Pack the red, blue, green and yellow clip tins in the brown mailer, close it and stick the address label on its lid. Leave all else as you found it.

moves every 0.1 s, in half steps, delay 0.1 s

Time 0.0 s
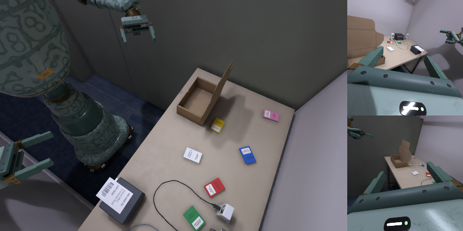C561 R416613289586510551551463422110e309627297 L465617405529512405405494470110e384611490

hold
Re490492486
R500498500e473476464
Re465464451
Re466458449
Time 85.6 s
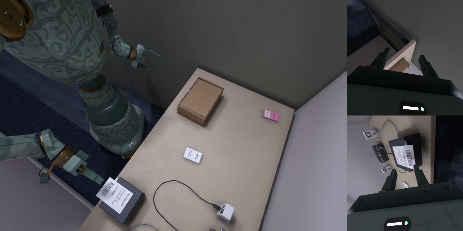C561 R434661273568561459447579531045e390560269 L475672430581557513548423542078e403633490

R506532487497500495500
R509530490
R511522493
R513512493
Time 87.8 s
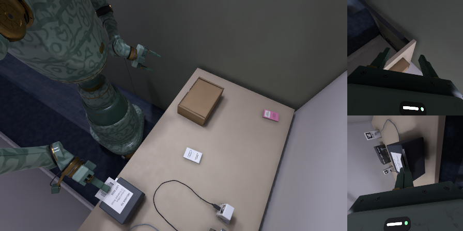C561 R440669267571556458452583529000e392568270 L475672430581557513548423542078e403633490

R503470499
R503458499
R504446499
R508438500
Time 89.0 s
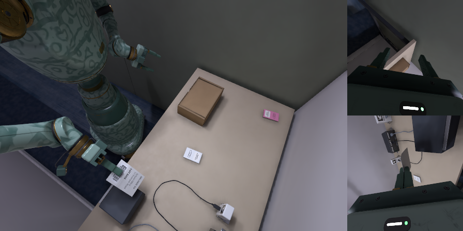C561 R459643278571558460449581528000e390553270 L475672430581557513548423542078e403633490

R578490573500496500500
R575494574500494500500
R574496578
R572496579498496499500e555584524
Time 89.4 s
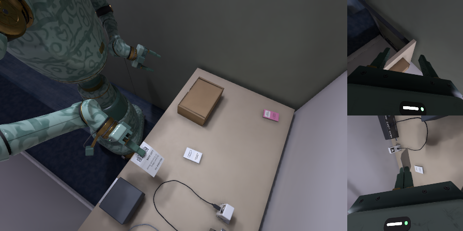C561 R476641294572559462447581526000e397568270 L475672430581557513548423542078e403633490

R569498580498496499500e561580532
R566502584499496497500e565580541
R563504585
R561504586499498496500
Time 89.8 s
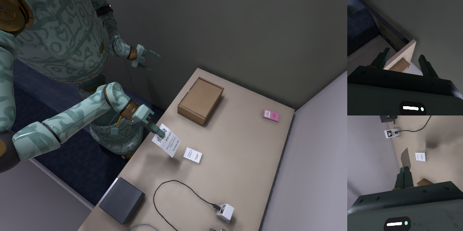C561 R493642314573558463447582523000e414591280 L475672430581557513548423542078e403633490

R560506588
R558508588499500496500
R556508587497500495500
R554508588497502495500e560544582
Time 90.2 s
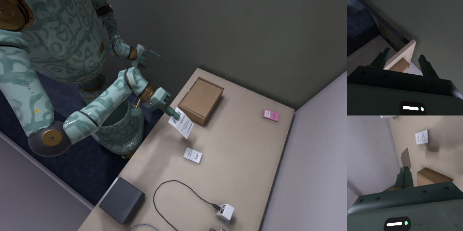C561 R505643331575556463449583522000e424602292 L475672430581557513548423542078e403633490

R553510590499504496500e560536588
R553512590499504496500e554532595
R551512590498504493500e549524597
R549514591498506493500e545516602
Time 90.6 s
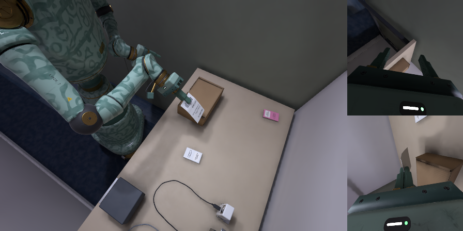C561 R517645350575553461452585522000e437611311 L475672430581557513548423542078e403633490

R546514588500508494500e542508606
R540512580500508494500
R535510568499506496500
R525508548499504496500
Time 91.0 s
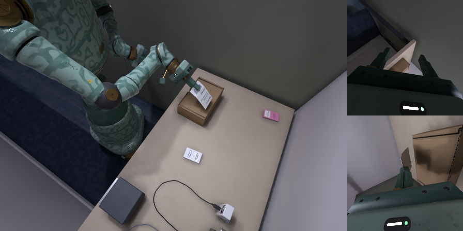C561 R528648369575549455458587524000e446613334 L475672431581557513548423542078e403633490

R514506528
R507504513
hold
hold
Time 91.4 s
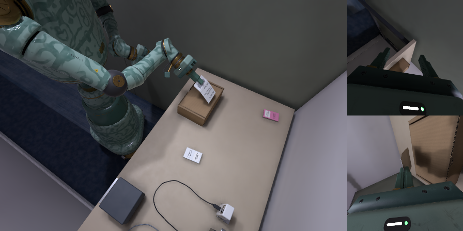C561 R532649377575547454460588524000e448612345 L475672430581557513548423542078e403633490

hold
hold
R499510497
R499522497500502500500
R498532499
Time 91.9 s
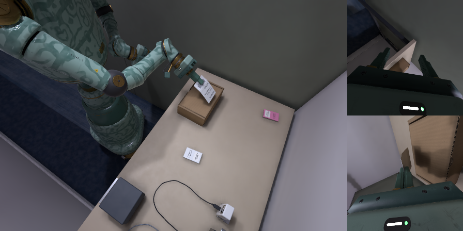C561 R532651377575547454460588524000e448612345 L475672430581557513548423542078e403633490

R497538501
R492538504
R487534507
R485534508
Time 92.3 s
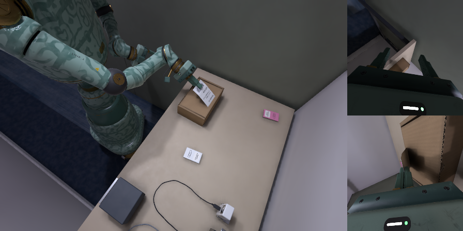C561 R531658377575547453460588524000e447613347 L475672431581557513548423542078e403633490

R487532508
R489532507
R490530505
R492524504
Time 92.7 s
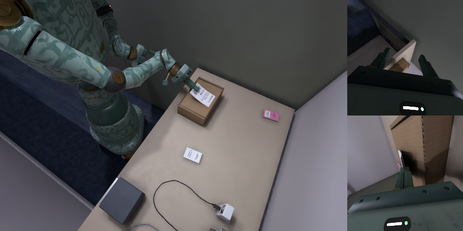C561 R528665379575547453460588524000e445615351 L475672431581557513548423542078e403633490

R495514503
hold
hold
R500500500
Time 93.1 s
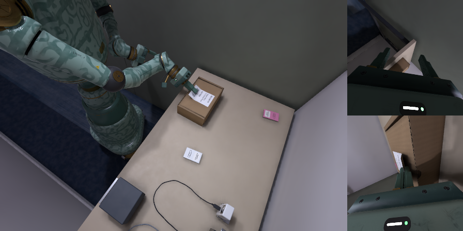C561 R527669379575547453460588524000e445616352 L475672430581557513548423542078e403633490

hold
hold
R500500500
R500504500
R500506500
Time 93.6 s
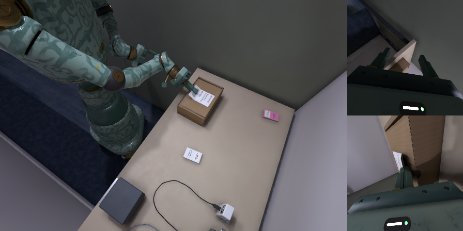C561 R527669379575547453460588524000e445616353 L475672430581557513548423542078e403633490

R500506500
R500506500
hold
hold
R501494498e507494492
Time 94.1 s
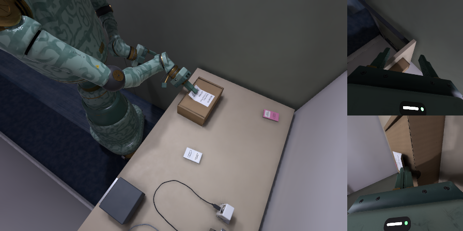C561 R527669379575546453461589524000e444616353 L475672430581557513548423542078e403633490

R503486499
R503486499
hold
hold
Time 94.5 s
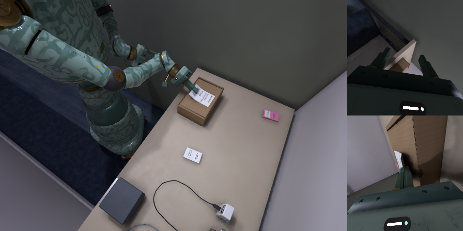C561 R528668379575547453460588524000e445615351 L476672430581557513548423542078e403633490

hold
hold
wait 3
R497500501500500500513
hold
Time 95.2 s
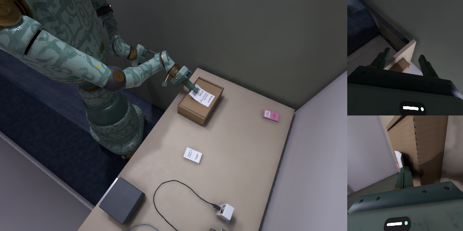C561 R528667379575547453460588524013e445615351 L475672430581557513548423542078e403633490

hold
hold
hold
hold
R495498503
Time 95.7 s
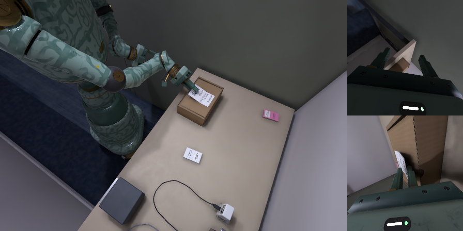C561 R528668379575547453460588524013e445615351 L475672430581557513548423542078e403633490

R487496507
R480494510
R474492515
R474486517
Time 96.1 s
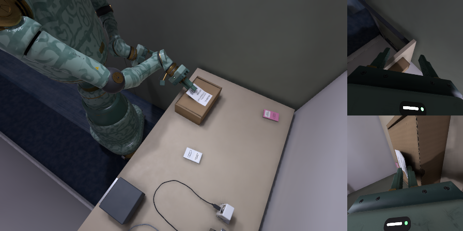C561 R524667381575547454460588524013e444616351 L475672430581557513548423542078e403633490

R476478516
R484474510
R490478505
R496486501
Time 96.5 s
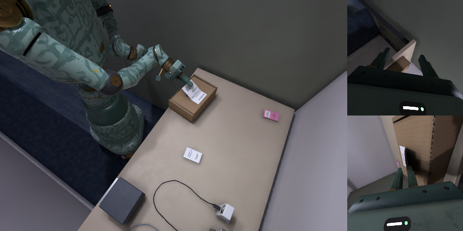C561 R520662384575547454460588525013e442618350 L475672430581557513548423542078e403633490

R498492499
hold
hold
hold
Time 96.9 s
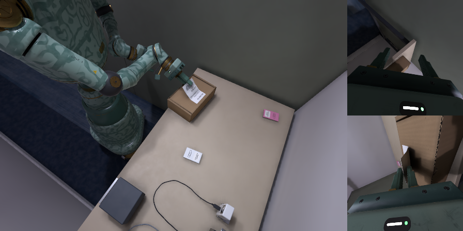C561 R520661384575547453460588524013e442618349 L475672431581557513548423542078e403633490

L500490508497498501473
L500478519494494506500
R499500502 L502462534490492512500
L505446544485490514500
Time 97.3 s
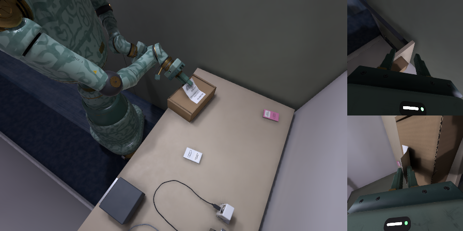C561 R520661384575547453460588524013e442618350 L476668435578561513550427547051e401632493

L513434550481488519500
L524424550480488525500e507496511
L539422537481494528500e530500493
L552426523483502528500
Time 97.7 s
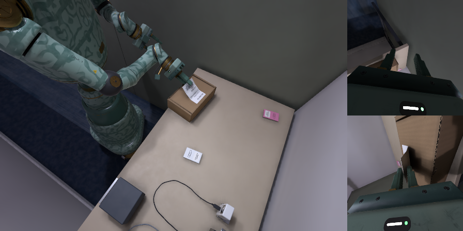C561 R520661384575547453460588524013e442618350 L479654444567574509556442560051e401631496

L566434502483510526500
L576444484486518523500
L582458465490526520500
L585472451491530514500
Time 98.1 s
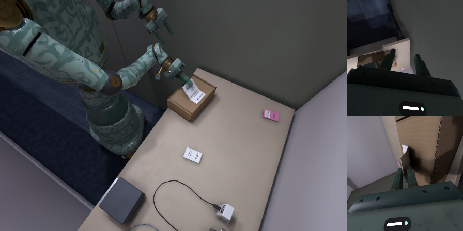C561 R520661384575547453460588524013e442618350 L497640442550586492573463557051e421629486

L583486442492534506500
L579498437491536501500
L573510435491536495500
L565520432488534490500
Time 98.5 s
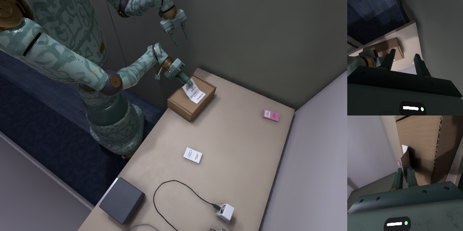C561 R520661384575547453460588524013e442618350 L513639431543587477586469540051e434624482

L559526433485532487500
L552530435483532486500
L545534439480530483500
L538540441478528483500
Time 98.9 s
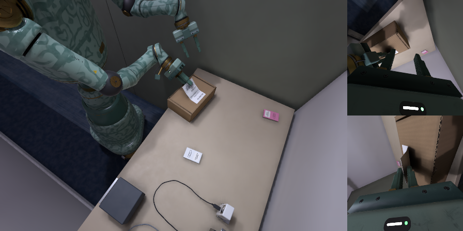C561 R520661384575547453460588524013e442618350 L527646414541579454591464520051e443618476

L533542443476524482500
L527544448474522481500
L523546453476518484500
L519548460479514487500
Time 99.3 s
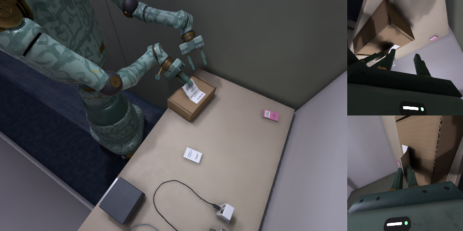C561 R520661384575547453460588524013e442618350 L532654404540565436589457512051e445617471

L514548469487510489500
L511546478492506493500
L506540487
L502534494
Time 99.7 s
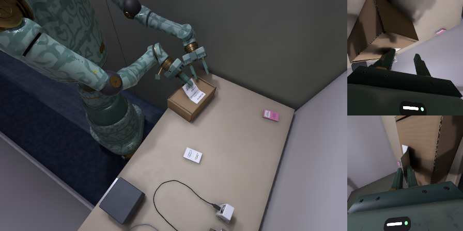C561 R520661384575547453460588524013e442618350 L536664397538556426588453510051e449613461

L498524499
L497514501
hold
hold
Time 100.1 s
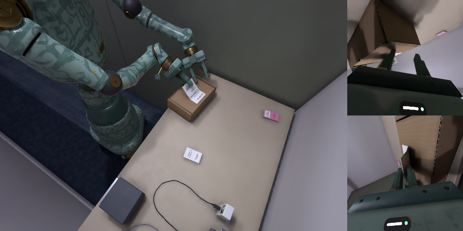C561 R520661384575547453460588524013e442618350 L536667396539556426587453510050e450612459

R497504501
R492508504
R485514508
R479518512
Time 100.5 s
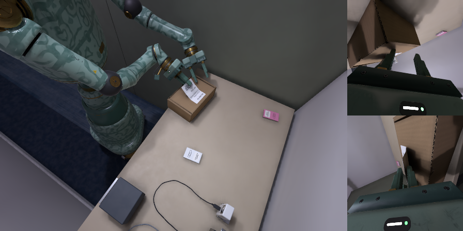C561 R518663385575547453460588524013e441619350 L536667396539556426588453510050e450612459

R476516516
R471510518
R471504520
R471500518
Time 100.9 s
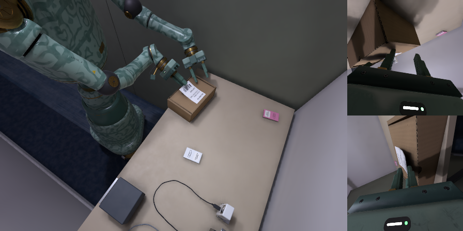C561 R513665388575547453460588524013e438621352 L536667396539556426588453510050e450612459

R477496512e493506502
R485496508
R493498502
hold
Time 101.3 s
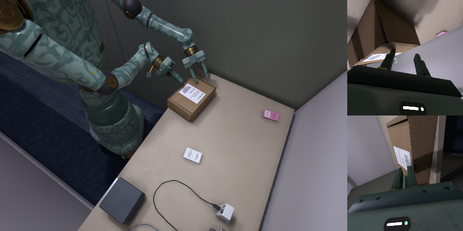C561 R509665391575547454460588524013e436622353 L536667396539556426588453510050e450612459

hold
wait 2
R497502497503502503537 L497502501
R492504493506502506500 L497496501
R487508488507504511500 L496484505502498501500
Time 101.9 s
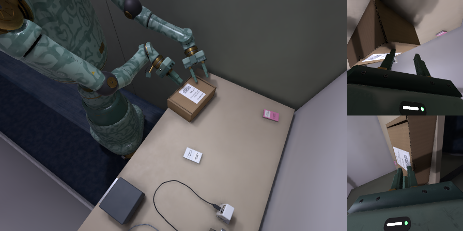C561 R508665390574548453459588526018e436623353 L536667396539556427588453510050e450612459

R485512483510506516500 L494470511504498501500
R486516477512506516500 L490460520508494502500
R492520472510504514500 L483454526511492506500
R500518473507502511500 L478454535516488509500
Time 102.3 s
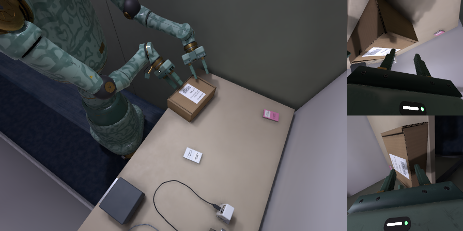C561 R505668386567559455452581533050e434624349 L535661399540559430588453511051e447616465

R508512475504502508500 L479454541519486512500
R515506480 L477458545519482512500e490506531
R521502481 L475464547519482512500e491506522
R522500482 L474470542517482512500
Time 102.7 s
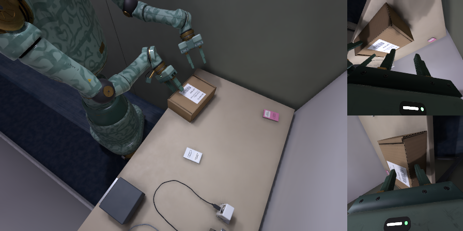C561 R507671381563564456448577537050e434624345 L530651408542570443590458515051e444618474

R522498482 L478476535515484511500
R524498483 L484484524510490509500
R524498483 L490490518506494506500
R521498486 L495494509503496503500
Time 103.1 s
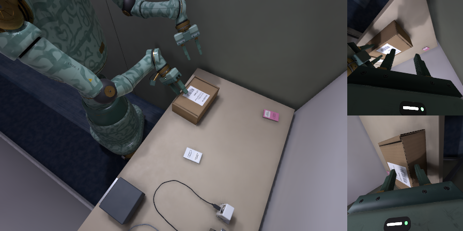C561 R513671377563564456447577537050e438621343 L525646416543579456591464522051e442619478

R516496490
R508490496
R499482502e506496495
R500470508
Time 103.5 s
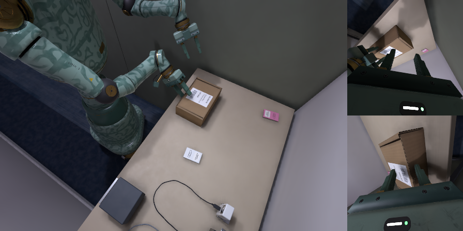C561 R516670375563564456447577537050e439620342 L525645417542580457591464523051e442619478

R508462509
R523462505
R540470500
R551480497
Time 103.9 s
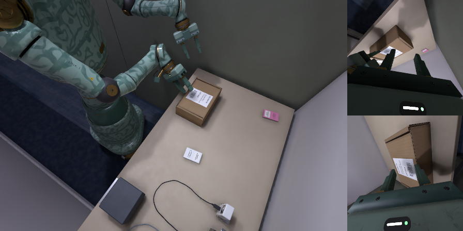C561 R518663376563564456448577537050e441619343 L525645417542580457591464523051e443619478

R554486494
R544490495
R528494496502500501500
hold
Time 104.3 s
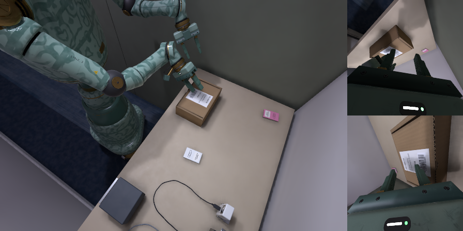C561 R529659375563564456448577537050e447613346 L525645417542580457591464523051e443619478

R502498501
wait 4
L498498499
hold
hold
R494500500500494500500
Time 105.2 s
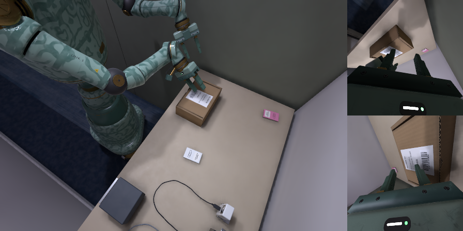C561 R531659375563565456447576537050e448612347 L525645416542580457591464523051e443619478

R489502501498490499500
R489506503498490499500
R493512502500492500500
R496520501e500498494
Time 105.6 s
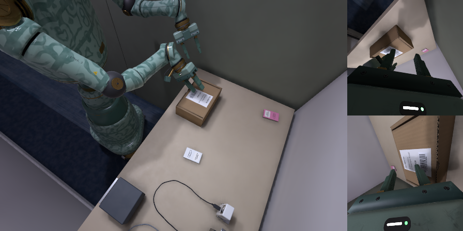C561 R529660376565564459445577534050e447613344 L525645416542580457591464523051e443619478

R498524499e502498501
R500520500
R499516502
hold
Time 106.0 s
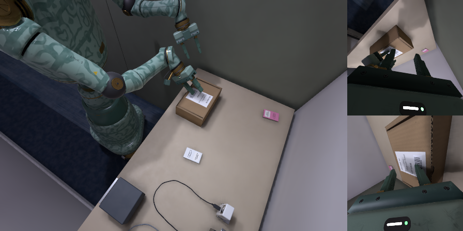C561 R529665376566564460445577533050e447613344 L525645416542580457591464523051e443619478

hold
hold
R500488500
R505474497
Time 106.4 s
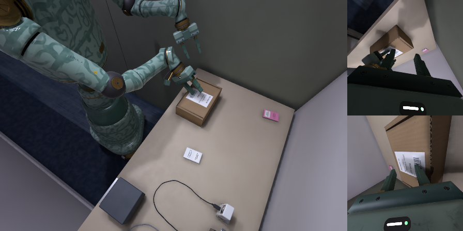C561 R529665376566564460445577533049e447613344 L525645416542580457591464523051e443619478

R531476480
R553492466
R539518475
R513534492
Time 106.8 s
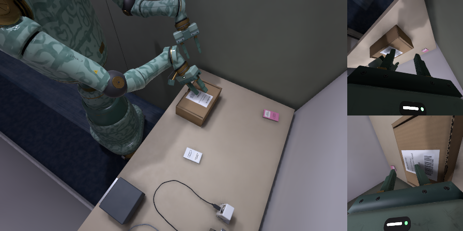C561 R535662372565564460445577533050e450610343 L525645417542580457591464523051e443619478

R500524500
R497510501
R497492501
R503476497
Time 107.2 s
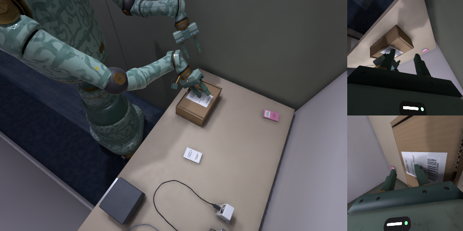C561 R537665371566564460445577533049e450610345 L525645417542580457590464523051e443619478

R529476480
R552492468
R539518477
R513534492
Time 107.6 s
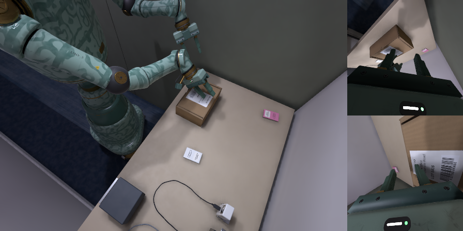C561 R543662367565564460445577533050e453607345 L525645416542580457591464523051e443619478

R500524500
R496512501
R497494501e502496488
R497476501
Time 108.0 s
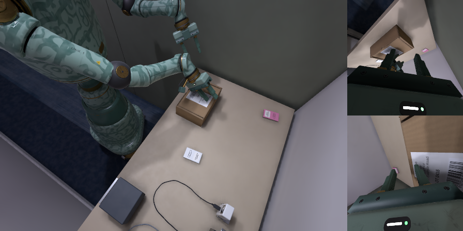C561 R545664366566564460445577532048e454606348 L525645417542580457590464523051e442619478

R498460499
R493452502
R480442510
R466432521
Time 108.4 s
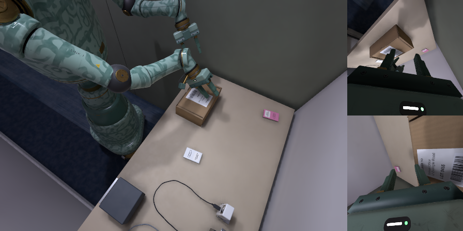C561 R544657366566564461445576533050e454605343 L525645416542580457591464523051e443619478

R451430529
R443432534e486516491
R449446530e489514501
R464462520
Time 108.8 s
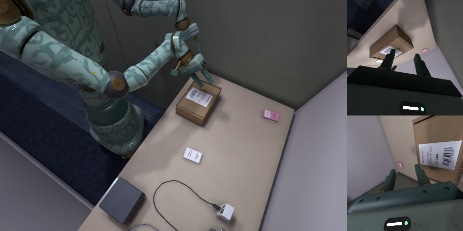C561 R533641373566564461445576533050e451609339 L525645416542580457591464523051e443619478

R482480511
hold
hold
hold
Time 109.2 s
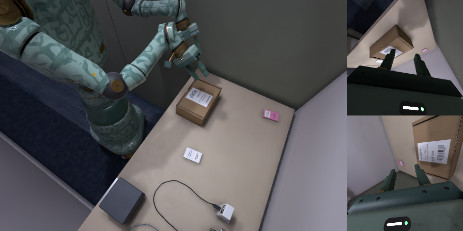C561 R530637375566564461445576533050e450609339 L525645416542580457591464523051e443619478

hold
hold
hold
hold
